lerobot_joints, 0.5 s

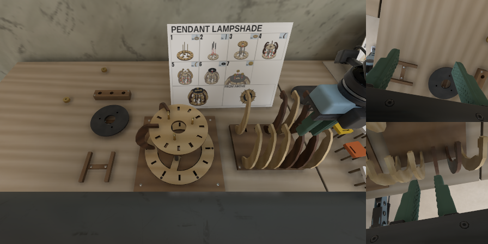R joints 148 68 -116 133 102 -84 60, 364 -290 214, 0 2 -100, 3 -100 -2, 22. L joints 142 76 -100 119 -85 110 -46, 394 425 279, -2 21 -98, 100 5 -1, 76. Torso joints 419. Base. Head 0 57. Camera 177 -1 533, 54 0 -84, 0 -100 0
{"right_j1.pos": 147.9, "right_j2.pos": 67.9, "right_j3.pos": -116.1, "right_j4.pos": 133.1, "right_j5.pos": 101.9, "right_j6.pos": -84.4, "right_j7.pos": 60.0, "right_grip.pos": 20, "left_j1.pos": 142.3, "left_j2.pos": 75.9, "left_j3.pos": -100.0, "left_j4.pos": 118.5, "left_j5.pos": -84.9, "left_j6.pos": 109.9, "left_j7.pos": -46.3, "left_grip.pos": 69, "t1.pos": 418.9, "forward.pos": 0.0, "left.pos": 0.0, "turn_left.pos": 0.0, "pan.pos": 0.0, "tilt.pos": 57.0}

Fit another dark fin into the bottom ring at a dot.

{"right_j1.pos": 147.1, "right_j2.pos": 70.9, "right_j3.pos": -116.9, "right_j4.pos": 133.2, "right_j5.pos": 99.7, "right_j6.pos": -85.4, "right_j7.pos": 58.7, "right_grip.pos": 20, "left_j1.pos": 142.3, "left_j2.pos": 75.8, "left_j3.pos": -99.9, "left_j4.pos": 118.6, "left_j5.pos": -84.9, "left_j6.pos": 110.0, "left_j7.pos": -46.3, "left_grip.pos": 69, "t1.pos": 418.9, "forward.pos": 0.1, "left.pos": 0.0, "turn_left.pos": 0.0, "pan.pos": -0.1, "tilt.pos": 57.0}
